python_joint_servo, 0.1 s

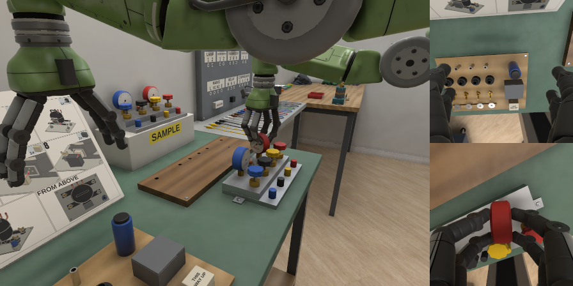R joints -4 -23 62 63 134 128 -112, 455 -168 77, 0 0 -100, -33 -94 0, 20, tips 19 -18 146, 18 17 145, -18 19 146, -18 -17 145. L joints 16 -1 68 43 124 143 -162, 529 323 179, 0 0 -100, 0 -100 0, 126, tips 18 74 147, 18 -74 147, -18 -74 147, -18 74 147. Torso joints 832. Base. Camera 156 473 323, 55 -76 -35, -81 -59 0
right.servo_j([-0.078, -0.408, 1.090, 1.108, 2.345, 2.236, -1.953])
right.gripper.move(0.020)
right.move_thumb(0.019, -0.018, 0.146)
right.move_index(0.018, 0.017, 0.145)
right.move_middle(-0.018, 0.019, 0.146)
right.move_ring(-0.018, -0.017, 0.145)
left.servo_j([0.274, -0.022, 1.192, 0.753, 2.165, 2.488, -2.820])
left.gripper.move(0.126)
left.move_thumb(0.018, 0.074, 0.147)
left.move_index(0.018, -0.074, 0.147)
left.move_middle(-0.018, -0.074, 0.147)
left.move_ring(-0.018, 0.074, 0.147)
torso.move(0.832)
base.move(0.000, 0.000, 0.000)

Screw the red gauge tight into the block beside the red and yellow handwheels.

right.servo_j([-0.080, -0.374, 1.016, 1.175, 2.314, 2.280, -1.474])
right.gripper.move(0.005)
right.move_thumb(0.018, 0.002, 0.137)
right.move_index(0.018, -0.009, 0.132)
right.move_middle(-0.018, -0.010, 0.132)
right.move_ring(-0.018, 0.009, 0.133)
left.servo_j([0.274, -0.023, 1.193, 0.754, 2.165, 2.488, -2.820])
base.move(0.000, 0.000, 0.001)
